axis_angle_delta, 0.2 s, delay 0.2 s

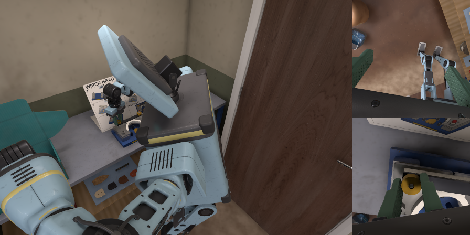R 388 -295 954, 0 0 -100, -44 -90 0, 27. L 385 340 1184, 0 0 -100, 0 -100 0, 110. Base. Camera 31 620 1770, 1 -77 -64, -100 -4 3

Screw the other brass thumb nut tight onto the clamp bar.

right position: -0.1 -0.1 0.0; rotation: 0.00 0.01 -1.00 50.7; gripper: 0.0
left position: 0.0 0.0 0.0
